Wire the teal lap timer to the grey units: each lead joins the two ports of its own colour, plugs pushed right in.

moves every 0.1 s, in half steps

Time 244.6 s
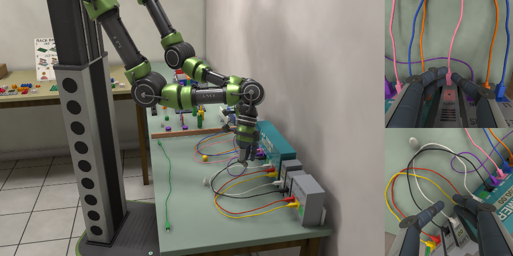C527 R546657495512597521549476584015t500483645i512515647m488516646e463600519 L550672567499600495495505600005t500512645i512490646m488489647e486593605

hold
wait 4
R498498504 L498498504
hold
hold
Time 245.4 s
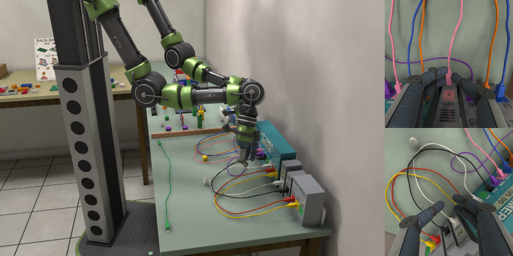C527 R546657496512597521549476584015t500483645i512515647m488516646e463600519 L550672568499600495495505600005t500512645i512490646m488489647e486594605

hold
hold
L504498502
L508498501500500503500
L515498503
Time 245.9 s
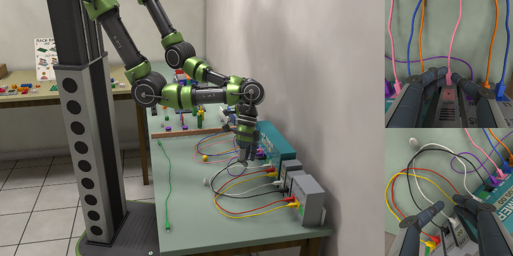C527 R546657496512597521549476584015t500483645i512515647m488516646e463600519 L551672568499600495495505600005t500512645i512490646m488489647e486593605

L518498503
L518496503
L517498505
L512496503
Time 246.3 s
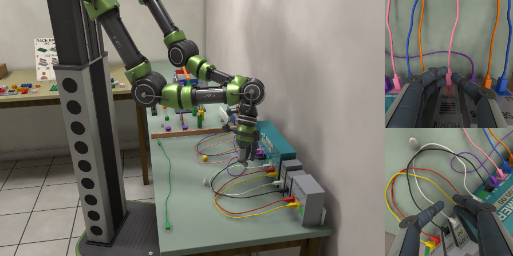C527 R546657496512597521549476584015t500483645i512515647m488516646e463600519 L554672568497600495495505600005t500512645i512490646m488489647e490591603

L510498502
L505498503500500500500t500492497
Lt500491496i500508497m500508497
Lt500489496i500509497m500509497
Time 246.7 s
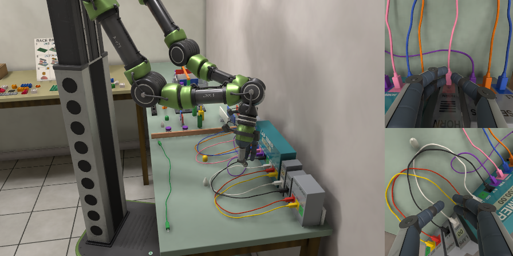C527 R546657496512597521549476584015t500483645i512515647m488516646e463600519 L555672568497600495495505600005t500512645i512490646m488489647e491590603

Lm500510496
hold
Li500510496
L505498503t500486493i500513494m500513494
L510498502t500485493m500514494
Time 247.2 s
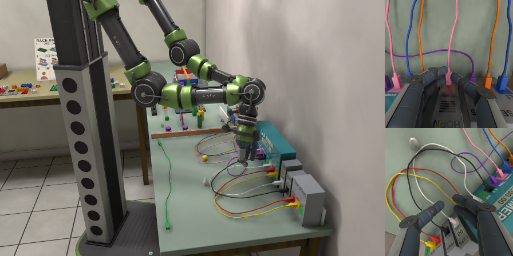C527 R546657496512597521549476584015t500483645i512515647m488516646e464600519 L555672568497600495495505600005t500511645i512490647m488489647e491590603

L515496503i500514494
L519494505t500485493
L523494507
L529494507
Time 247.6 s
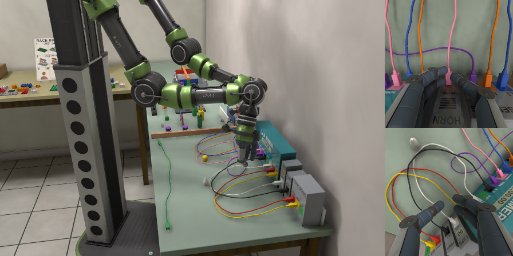C527 R546657496512597521549476584015t500483645i512515647m488516646e464600519 L556672568496600495495505600004t500511644i512490647m488489647e493588602

L531494506
L528494506
L528494506
hold
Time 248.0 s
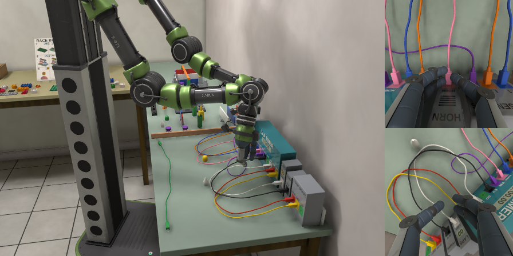C527 R545656496512597521549476584015t500483645i512515647m488516646e464600519 L557672569496600495496505600005t500511644i512489647m488489647e495587601

L524494504499498498500
L519494505
L512496503
L504496502
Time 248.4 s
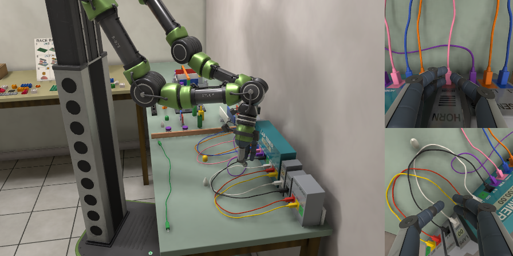C527 R546656496512597521549476584015t500483645i512515647m488516646e464600519 L557672569497600495496505600004t500511644i512489647m488489647e494587602

L497496500
L493498501
L493498501
hold
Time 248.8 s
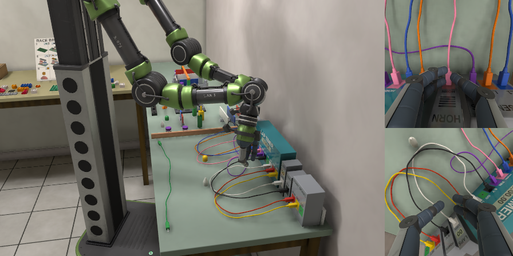C527 R547657496512597521549476584015t500483645i512515647m488516646e464600519 L557672569497600495495505600004t500511644i512490647m488489647e492589602

hold
Lt500490496i500510496m500510496
Lt500489495m500511496
Lt500487494i500511495m500512495
R497498500500502500500t500496500i500505500m500504500 Li500512495
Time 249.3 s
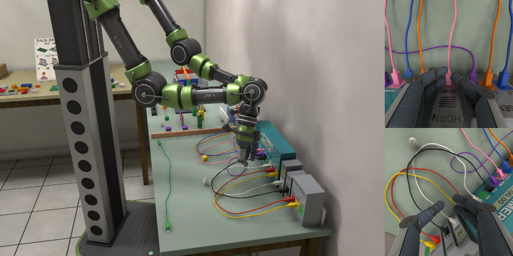C527 R546657496512597521549476584015t500483645i512515647m488516646e463600519 L557672569497600494495505600005t500511645i512490647m488489647e492589603

R493498498m500505500 L494492502t500491496i500508496m500508496
R488500494498504501500t500496500 L494486502t500499499i500500499m500501499
R477500488498508501500 L491470502500498500500t500505501i500495500m500496500
R465502479497512502500 L488458502499496498500t500506501i500494500m500496500
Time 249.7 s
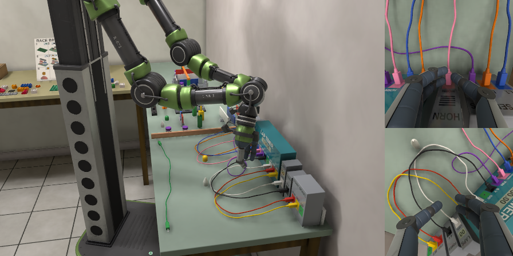C527 R545657495512597520551477583024t500479645i512520647m488520646e462601519 L556671569497600495495505600007t500512645i512489646m488488647e491590603

R455502472497518502500 L478462505491490489500m500496500
R447504468497520505500 L467476506482484481500t500502500i500498500m500498500
R444506465497522505500 L452490510476476473500
R443504464495522504500 L442494511473472473500
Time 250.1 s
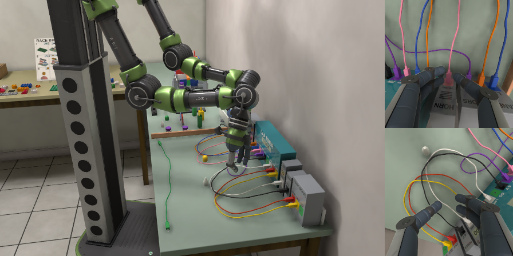C527 R538658490512598517558479578025t500478645i512520647m488520646e458602518 L553666569504599489490511599015t500517645i512484646m488484647e481597610

R441506465496522501500 L432496511473468476500
R443504464493522498500 L426496510471464480500
R441506465492522496500 L421498510472462484500
R443506464492520496500 L418498512473460488500
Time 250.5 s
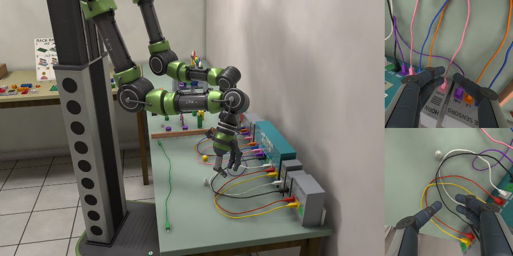C527 R528659483514598512569481570025t500478645i512520647m488520646e451605519 L541665570523594475472531591015t500517645i512484646m488484647e465605621

R443506464492522496500 L413498513473458496500
R443506464493522498500 L410498513474456500500
R443506464493522498500 L409500511475456504500
R441506465493522498500 L409500511476456509500
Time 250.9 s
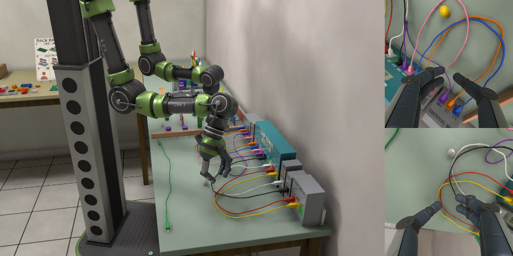C527 R520660477517598507576482563025t500478645i512520647m488520646e444607519 L529665571532590469455543578015t500517645i512484646m488484647e452609631

R443506464493522498500 L409498511477458513500
R443506464493522501500 L409498511480458516500
R443504464493522501500 L409498511482458519500
R443506464493522501500 L411498510485458522500
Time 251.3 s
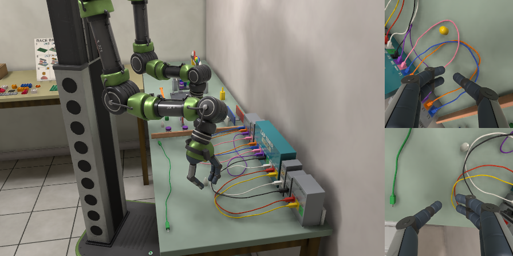C527 R511661471518598501583484553025t500478645i512520647m488520646e439608521 L514665572534588466435548559015t500517645i512484646m488484647e442609640

R443506464493522501500 L412496509486458524500
R443506464494522502500 L412496509488460527500
R443504464496522501500 L413496510491460527500
R443506464496522501500 L415498509495460529500
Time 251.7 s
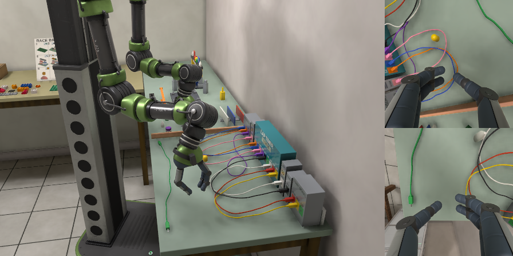C527 R502662464518598496589486543025t500478645i512520647m488520646e435608522 L500664574530590467417541537015t500517645i512484646m488484647e435608647

R443508464495524504500 L418498509499460531500
R444510463495522504500 L421498507502460532500
R446514464498522507500 L422498508507462531500
R447520466501520507500 L425500506511462530500
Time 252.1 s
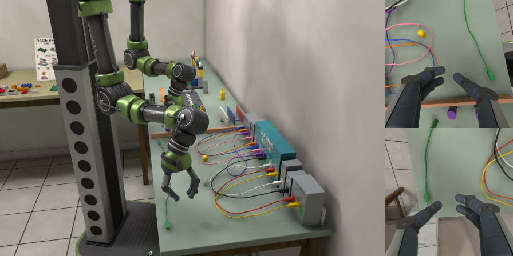C527 R492664458516598491594488531025t500478645i512520647m488520646e433608522 L486664575521594473405526516015t500517645i512484646m488484647e432607651

R450528466505518509500 L429504508518464529500
R454534468506518511500 L433512505522466528500
R460538473508514514500 L440520505528470526500
R467538478511512514500 L444528504529472523500
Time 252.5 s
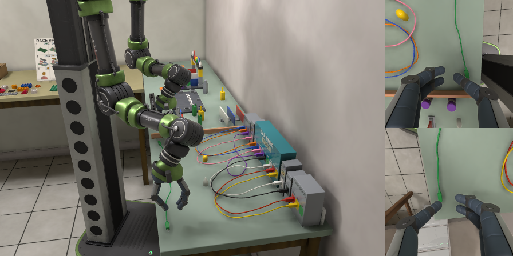C527 R484669452509599493598493520025t500478645i512520647m488520646e434608519 L473666576508599488400508496015t500517645i512484646m488484647e434607652

R476532483511508514500 L447536504523476520500
R482522487509506511500 L450542504516478513500
R487514493506504508500 L460540504508482507500
R490508498505502506500 L471530505
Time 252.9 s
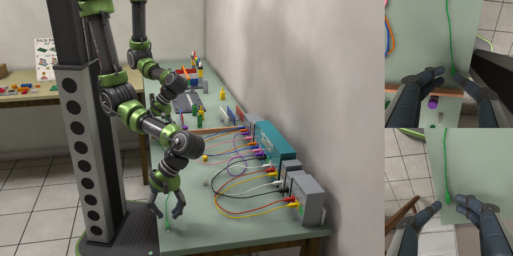C527 R480674449501600498599499516025t500478645i512520647m488520646e438607515 L465672577500600500401500483015t500517645i512484646m488484647e435607652

R496504501502502503500 L483518504500494500500
hold
L497504502
hold
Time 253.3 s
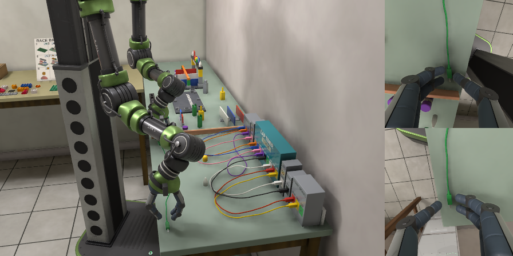C527 R480675449500600500599500515025t500478645i512520647m488520646e439607514 L463675577500600500402500480015t500517645i512484646m488484647e435607653

hold
hold
R498506501500498500500 L497506502500492500500t500505500i500495500m500496500
R498516501500496500500 L497514505500486500500m500495500
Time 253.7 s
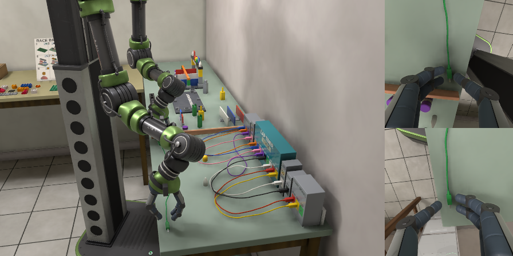C527 R480675449500600500599500515025t500478645i512520647m488520646e438607514 L463675577500600500402500480017t500517645i512484646m488484647e435607653

R501526502 L496526508500478500500
R501532502500496500500 L496534508498476501500
R500530503 L498534507498480501500
R497524502 L498528504
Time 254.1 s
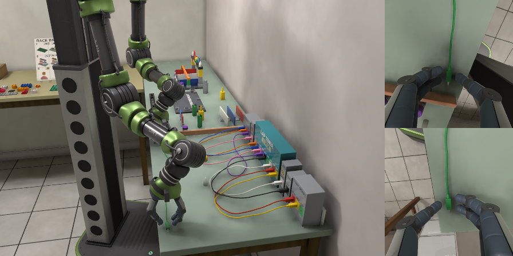C527 R480681449500600500599500517025t500478645i512520647m488520646e439607513 L462681578499600500406499467025t500521645i512480646m488480647e434606655

R498516501 L497520502
R498510501 L498512501
R498506501 L498508501
L498502501
